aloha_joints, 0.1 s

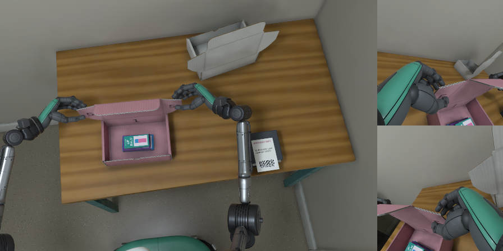R joints 45 22 -4 75 79 -70 18, 637 -159 984, -9 90 -42, 100 9 -1, 22, tips 15 29 124, 21 66 125, 4 66 125, -13 66 122, -28 69 109. L joints 53 44 -36 77 110 -48 17, 635 161 983, -7 -91 -41, -100 7 -1, 23, tips 15 -28 125, 21 -66 126, 4 -65 125, -13 -67 122, -27 -69 109. Torso joints 238. Base. Camera 179 -152 2111, 31 -3 -95, -10 -99 0
[0.921, 0.770, -0.636, 1.338, 1.916, -0.840, 0.288, 0.24, 0.015, -0.028, 0.125, 0.021, -0.066, 0.126, 0.004, -0.065, 0.125, -0.013, -0.067, 0.122, -0.027, -0.069, 0.109, 0.786, 0.383, -0.073, 1.304, 1.380, -1.226, 0.322, 0.23, 0.015, 0.029, 0.124, 0.021, 0.066, 0.125, 0.004, 0.066, 0.125, -0.013, 0.066, 0.122, -0.028, 0.069, 0.109, 0.238, 0.000, 0.000, 0.000]

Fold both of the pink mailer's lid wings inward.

[0.920, 0.771, -0.636, 1.339, 1.916, -0.839, 0.289, 0.22, 0.015, -0.031, 0.125, 0.021, -0.063, 0.126, 0.004, -0.064, 0.125, -0.013, -0.064, 0.122, -0.027, -0.066, 0.109, 0.787, 0.382, -0.073, 1.302, 1.381, -1.226, 0.320, 0.22, 0.015, 0.030, 0.124, 0.021, 0.064, 0.125, 0.004, 0.064, 0.125, -0.013, 0.064, 0.122, -0.028, 0.066, 0.109, 0.238, 0.000, 0.000, 0.000]
